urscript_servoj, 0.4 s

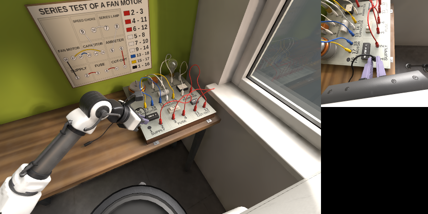R joints -74 70 77 140 -92 -76 8, 595 -91 108, 20 -58 -79, -95 -32 0, 11. Torso joints 577. Base. Camera 244 -28 567, 63 -24 -74, -35 -94 0
servoj([-1.2832, 1.2207, 1.3358, 2.4388, -1.6004, -1.3281, 0.1310])
rq_move(230)
set_torso([0.577])
set_base([0.000, 0.000, 0.0000])

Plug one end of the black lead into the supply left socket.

servoj([-1.2891, 1.1648, 1.4008, 2.4092, -1.5842, -1.3002, 0.2597])
rq_move(255)
set_base([0.000, 0.000, -0.0002])
